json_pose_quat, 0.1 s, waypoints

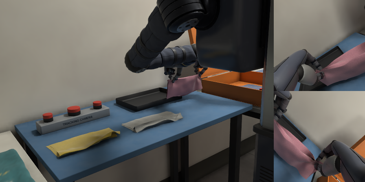R 541 -310 125, 33 2 -94, 92 23 33, 0, tips 15 38 124, 17 54 124, 6 45 63, -10 43 56, -22 41 51. L 531 -119 125, 33 1 -95, -94 -11 -33, 0, tips 15 -38 123, 16 -55 124, 7 -45 63, -10 -43 56, -22 -42 51. Base. Camera -507 734 441, 82 -51 -26, -54 -84 -6
{"right": {"position": [0.541, -0.310, 0.125], "rotation": [0.127, 0.611, 0.773, 0.111], "gripper": 0.000, "thumb": [0.015, 0.038, 0.124], "index": [0.017, 0.054, 0.124], "middle": [0.006, 0.045, 0.063], "ring": [-0.010, 0.043, 0.056], "little": [-0.022, 0.041, 0.051]}, "left": {"position": [0.531, -0.119, 0.125], "rotation": [0.116, -0.735, 0.658, -0.118], "gripper": 0.000, "thumb": [0.015, -0.038, 0.123], "index": [0.016, -0.055, 0.124], "middle": [0.007, -0.045, 0.063], "ring": [-0.010, -0.043, 0.056], "little": [-0.022, -0.042, 0.051]}, "base": [0.000, 0.000, 0.000]}

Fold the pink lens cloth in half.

{"right": {"position": [0.514, -0.311, 0.102], "rotation": [0.121, 0.613, 0.774, 0.106], "thumb": [0.017, 0.053, 0.119], "index": [0.019, 0.041, 0.119], "ring": [-0.011, 0.043, 0.056], "little": [-0.021, 0.041, 0.052]}, "left": {"position": [0.504, -0.120, 0.102], "rotation": [0.119, -0.734, 0.658, -0.123], "thumb": [0.016, -0.052, 0.118], "index": [0.019, -0.042, 0.119], "middle": [0.007, -0.044, 0.063], "ring": [-0.010, -0.043, 0.057], "little": [-0.022, -0.042, 0.052]}, "base": [0.000, 0.000, -0.001]}
